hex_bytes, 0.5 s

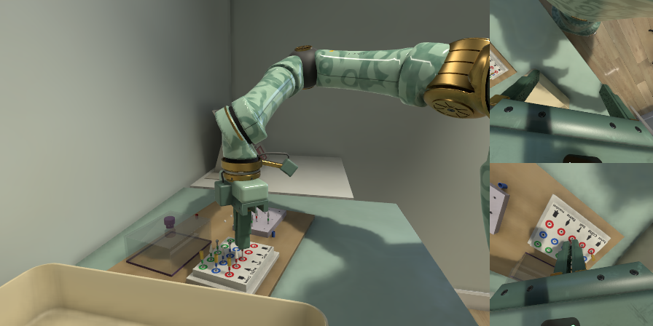R -6 262 488, 0 100 0, 40 0 -92, 4. L 273 16 189, 0 100 0, 40 0 -92, 110. Base. Camera 335, 0 24 97, 100 0 0

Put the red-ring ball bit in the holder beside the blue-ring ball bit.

80C7FB85C800800800FFC800800800800800800000800800800
